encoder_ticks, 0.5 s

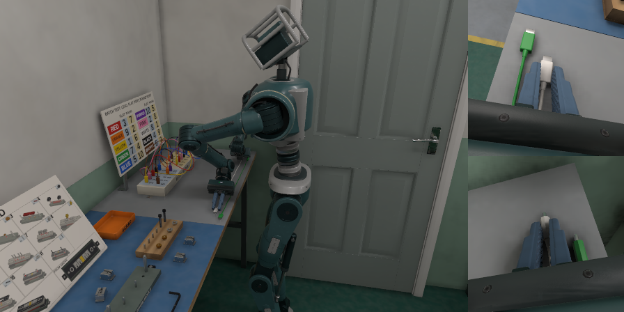R joints 69 54 -131 114 38 -105 -5, 262 -439 15, 0 -85 -53, -100 0 0, 10. L joints 74 1 -135 100 83 -104 21, 256 181 15, 0 84 -54, 100 0 0, 15. Torso joints 495. Base. Camera -80 1369 711, 20 -91 -36, -98 -21 0
2834,2666,555,3347,2483,853,1991,10,2894,2054,512,3189,2997,862,2291,15,495,0,0,2048

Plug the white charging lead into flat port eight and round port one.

2929,2717,584,3469,2505,808,2011,0,2983,2080,570,3269,3039,861,2286,0,496,0,0,2048
